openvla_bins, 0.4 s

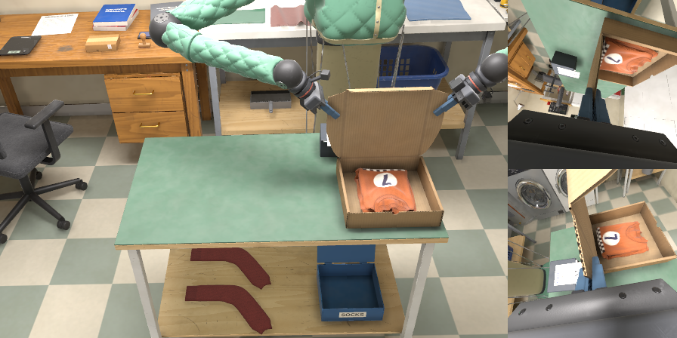R 256 -174 1685, 74 53 41, -1 62 -78, 3. L 575 -183 1674, -69 56 46, -1 63 -78, 3. Base. Camera 1165, -4 -78 -62

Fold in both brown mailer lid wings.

129 130 126 127 112 115 8 128 130 126 128 147 141 8 128 128 128
